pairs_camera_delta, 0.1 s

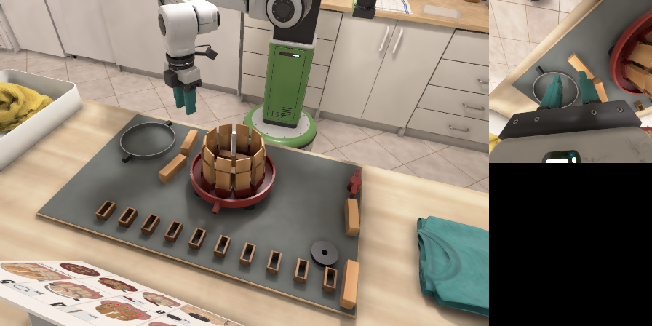R -164 -159 853, -4 72 69, 71 50 -49, 34. Base. Camera 614, 5 -72 -69

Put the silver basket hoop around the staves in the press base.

position x=-39 y=-1 z=+47 rotation rx=+0.4 ry=-7.0 rz=-5.7 | base forward=+0 left=+0 turn_left=+0.0
